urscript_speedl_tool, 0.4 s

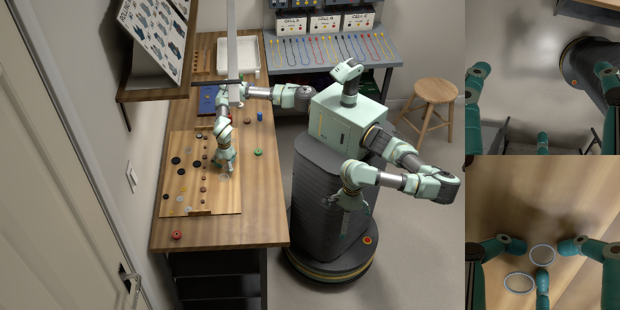R -119 1439 1358, 0 100 1, 99 0 -15, 43, tips 0 -30 133, 25 14 132, -26 15 133. L 331 1239 898, 0 100 0, -66 0 75, 142, tips 0 82 147, 71 -41 147, -71 -41 147. Base. Camera 1451, -5 71 71, 100 6 0

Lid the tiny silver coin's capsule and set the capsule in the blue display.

speedl(in_tool([0.000, 0.000, 0.000, 0.00, 0.00, 0.00]), a=5) # right
rq_move(198) # right
set_thumb([0.000, 0.015, 0.000]) # right
set_index([-0.011, -0.004, 0.003]) # right
set_middle([0.012, -0.008, 0.000]) # right
speedl(in_tool([0.000, 0.000, 0.000, 0.00, 0.00, 0.00]), a=5) # left
rq_move(0) # left
set_thumb([0.000, 0.000, 0.000]) # left
set_index([0.000, 0.000, 0.000]) # left
set_middle([0.000, 0.000, 0.000]) # left
set_base([0.000, 0.000, 0.000])
